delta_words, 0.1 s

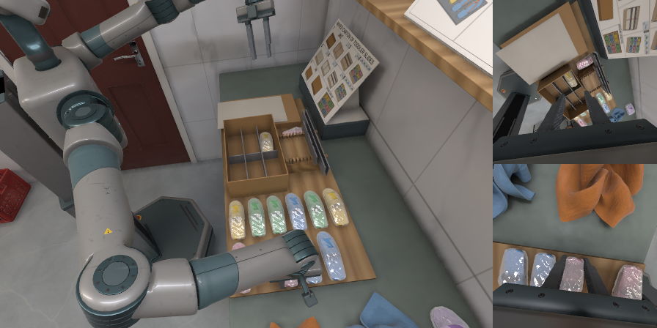R 65 783 196, 0 100 0, -99 0 -11, 42. L 21 442 912, 10 92 -38, 94 -21 -26, 48. Base. Camera 1631, -6 76 64, 100 8 0

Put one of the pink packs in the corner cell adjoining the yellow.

R up 7 tipaway 0 close 5 L right 0 B500500500
